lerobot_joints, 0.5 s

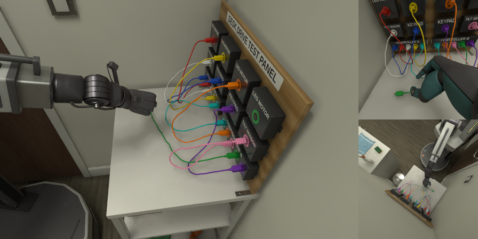R joints -27 71 43 34 -29 17, 578 373 130, -12 66 -74, 99 5 -11, 10, tips 15 27 122, 15 67 123, 6 36 87, -8 31 78, -18 32 70. Torso joints 710. Base. Camera 758 -191 644, -7 69 -72, 99 13 2
{"j1.pos": -26.8, "j2.pos": 71.2, "j3.pos": 43.2, "j4.pos": 33.8, "j5.pos": -28.9, "j6.pos": 17.1, "grip.pos": 10, "thumb_x.pos": 15.0, "thumb_y.pos": 27.1, "thumb_z.pos": 121.9, "index_x.pos": 15.2, "index_y.pos": 67.5, "index_z.pos": 122.9, "middle_x.pos": 6.5, "middle_y.pos": 36.1, "middle_z.pos": 86.9, "ring_x.pos": -8.4, "ring_y.pos": 31.0, "ring_z.pos": 78.0, "little_x.pos": -18.3, "little_y.pos": 32.1, "little_z.pos": 70.0, "t1.pos": 710.4, "forward.pos": 0.0, "left.pos": 0.0, "turn_left.pos": 0.0}

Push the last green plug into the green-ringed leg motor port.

{"j1.pos": -27.1, "j2.pos": 64.8, "j3.pos": 122.7, "j4.pos": 58.2, "j5.pos": -35.8, "j6.pos": -20.0, "grip.pos": 10, "thumb_x.pos": 14.5, "thumb_y.pos": 26.8, "thumb_z.pos": 121.5, "index_x.pos": 15.1, "index_y.pos": 67.4, "index_z.pos": 123.0, "middle_x.pos": 6.5, "middle_y.pos": 36.3, "middle_z.pos": 86.4, "ring_x.pos": -8.4, "ring_y.pos": 30.6, "ring_z.pos": 76.8, "little_x.pos": -18.0, "little_y.pos": 31.7, "little_z.pos": 69.6, "t1.pos": 710.4, "forward.pos": 0.0, "left.pos": 0.0, "turn_left.pos": 0.0}
